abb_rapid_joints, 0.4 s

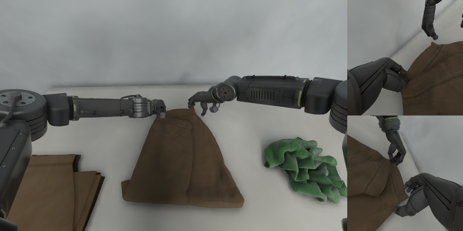R joints 92 35 -116 83 98 -26 -5, 602 -102 863, 4 3 -100, 64 76 5, 48, tips 12 9 105, 18 69 105, 3 69 105, -11 70 102, -23 72 92. L joints 83 28 -113 86 36 -33 84, 614 51 822, 9 -20 -97, -96 24 -14, 0, tips 9 -43 100, 18 -49 105, 1 -51 106, -10 -44 103, -24 -45 92. Torso joints 700. Base. Head 0 49. Camera 133 -1 1367, 66 0 -75, 0 -100 0
T_ROB_R: MoveAbsJ [91.8,35.0,-116.0,83.4,98.0,-25.6,-5.4], vmax, fine, tool0;
T_ROB_R: g_MoveTo 47.5;
T_ROB_R: Set_thumb [12.5,9.2,104.7];
T_ROB_R: Set_index [18.0,69.1,105.3];
T_ROB_R: Set_middle [3.1,69.5,105.2];
T_ROB_R: Set_ring [-10.6,70.1,102.1];
T_ROB_R: Set_little [-23.4,71.9,91.9];
T_ROB_L: MoveAbsJ [83.0,28.1,-113.3,85.6,35.5,-32.6,84.3], vmax, fine, tool0;
T_ROB_L: g_MoveTo 0.0;
T_ROB_L: Set_thumb [9.0,-42.9,99.8];
T_ROB_L: Set_index [18.0,-49.2,105.4];
T_ROB_L: Set_middle [0.7,-51.3,106.1];
T_ROB_L: Set_ring [-10.4,-44.0,102.8];
T_ROB_L: Set_little [-23.5,-44.8,91.7];
Set_torso [699.5];
Set_base [0.0,0.0,0.0];
Set_head [0.0,48.7];

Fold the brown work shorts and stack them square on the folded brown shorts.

T_ROB_R: MoveAbsJ [88.5,35.9,-111.6,87.3,105.6,-29.8,-23.4], vmax, fine, tool0;
T_ROB_R: g_MoveTo 49.2;
T_ROB_R: Set_thumb [12.5,8.9,104.7];
T_ROB_R: Set_middle [3.1,69.9,105.2];
T_ROB_R: Set_ring [-10.6,71.1,102.1];
T_ROB_R: Set_little [-23.3,71.8,91.9];
T_ROB_L: MoveAbsJ [82.4,27.9,-113.2,85.1,35.0,-32.4,84.5], vmax, fine, tool0;
T_ROB_L: Set_thumb [17.6,-70.0,80.5];
T_ROB_L: Set_index [16.5,-25.1,93.4];
T_ROB_L: Set_middle [3.6,-36.9,98.9];
T_ROB_L: Set_ring [-10.2,-42.7,102.4];
T_ROB_L: Set_little [-23.4,-45.2,91.8];
Set_torso [703.6];
